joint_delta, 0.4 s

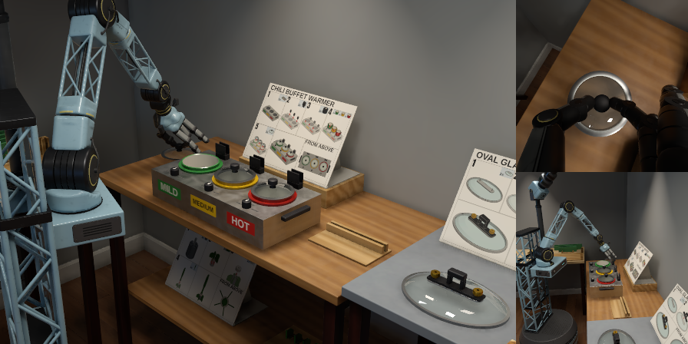R joints -60 31 -15 112 10 10 88, 575 522 104, 38 27 -88, 65 -76 5, 23, tips 0 -24 175, 30 107 171, 0 22 177, -30 98 175. Torso joints 462. Base. Camera -287 -1910 1066, 41 82 -39, 90 -44 0

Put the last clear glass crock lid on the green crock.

R485396445558473548512485t500530486i500501500m500456475r500500500 B500500500
